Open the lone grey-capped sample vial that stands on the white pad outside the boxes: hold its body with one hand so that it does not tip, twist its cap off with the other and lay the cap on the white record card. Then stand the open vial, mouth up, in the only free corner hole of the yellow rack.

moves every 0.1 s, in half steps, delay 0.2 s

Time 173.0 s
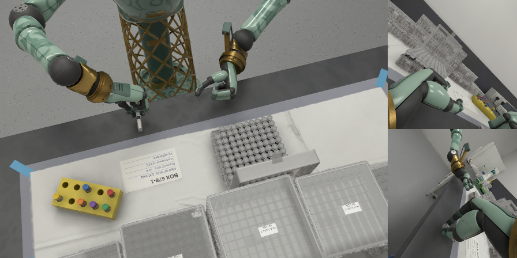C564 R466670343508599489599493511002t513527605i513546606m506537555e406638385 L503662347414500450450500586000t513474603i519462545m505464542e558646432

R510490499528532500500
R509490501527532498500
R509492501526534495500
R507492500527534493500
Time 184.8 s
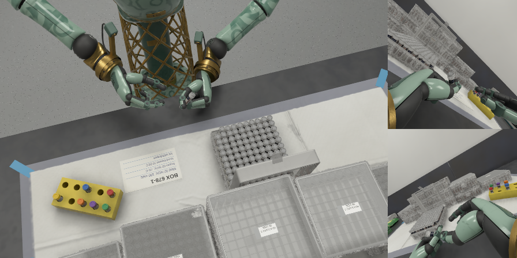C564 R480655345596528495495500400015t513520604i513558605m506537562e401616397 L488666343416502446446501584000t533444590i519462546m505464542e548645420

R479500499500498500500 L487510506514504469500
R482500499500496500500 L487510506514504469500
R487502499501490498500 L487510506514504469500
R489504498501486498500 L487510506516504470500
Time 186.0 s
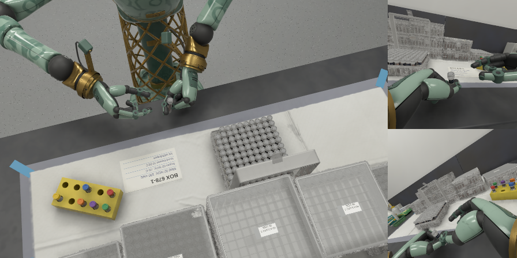C564 R472658342595526516516500401015t513520604i513558605m506537562e385647394 L481674345431561461455505589000t533444590i519462546m505464542e527617419

R508512502499486497500 L492508505508502484500
R511512504499492497500 L497508505503502490500
R512510507 L500508504
R510508506 L502506504
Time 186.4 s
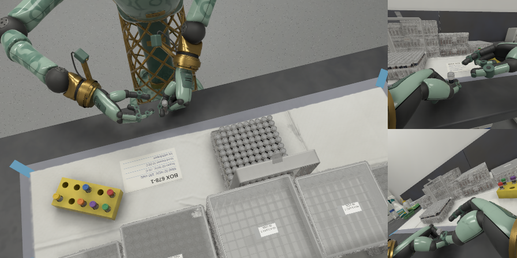C564 R472661342593525528528500404015t513520604i513558605m506537562e387655392 L479676346440573467457505590000t533444590i519462546m505464542e517612420

R507504504
hold
R501500505
hold
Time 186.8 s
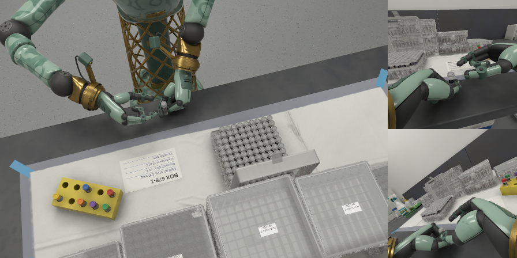C564 R474662343593524529530500404015t513520604i513558605m506537562e388657392 L479677346441574468458505590000t533444590i519462546m505464542e516613420

hold
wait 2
R503498502 L503500502
R505498503
hold
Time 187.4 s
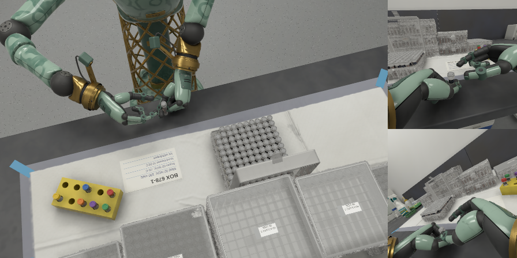C564 R474663343593524529530500404015t513520604i513558605m506537562e388657392 L479677346441574468458505590000t533444590i519462546m505464542e516613420

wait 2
R504500505
R508502507 L502500504
R510506506
R513506505
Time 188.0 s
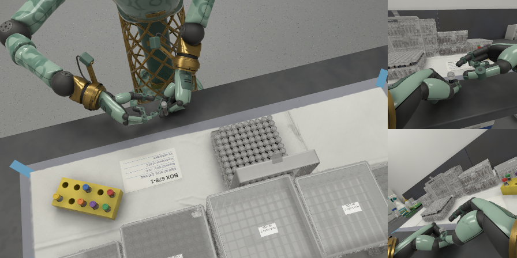C564 R475663343593524529529500404015t513520604i513558605m506537562e388657392 L479677346441574468458505590000t533444590i519462546m505464542e516613420

R515506507
R514504508
R512504507
R510502506
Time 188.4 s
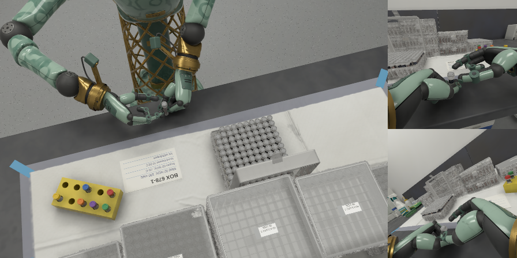C564 R477664343593524529530500404015t513520604i513558605m506537562e390657391 L480677346441574468458505590000t533444590i519462546m505464542e516613420

R509502508
R508500507
hold
hold
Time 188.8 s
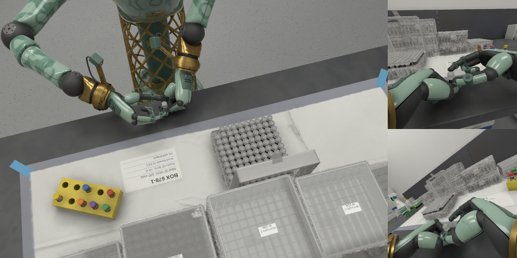C564 R479665344593524529530500404015t513520604i513558605m506537562e390657391 L480677346441574468458505590000t533444590i519462546m505464542e516613420

hold
R503500502t500505500i500496500
hold
R502500504t500505500i500496500
Rt500504500i500496500
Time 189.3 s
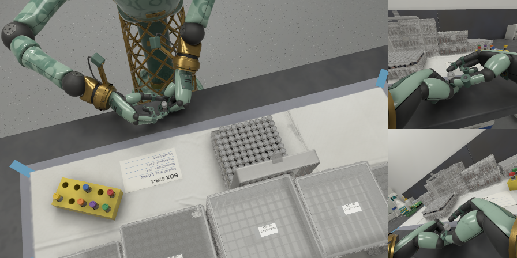C564 R480665344593524529530500404012t513522604i513557605m506537562e391657390 L480677346441574468458505590000t533444590i519462546m505464542e516613420

Rt500503500i500496500
Rt500504500i500496500
Rt500504500i500495500
Rt500504500i500495500
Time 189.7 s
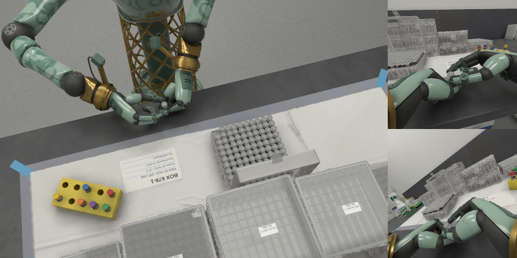C564 R480665344593524529530500404005t513526604i513552605m506537562e391657390 L480677346441574468458505590000t533444590i519462546m505464542e516613420

Rt500501499i500498499
Rt500506498i501495498m500500499
Rt501510496i502491496m500500497
Rt501509497
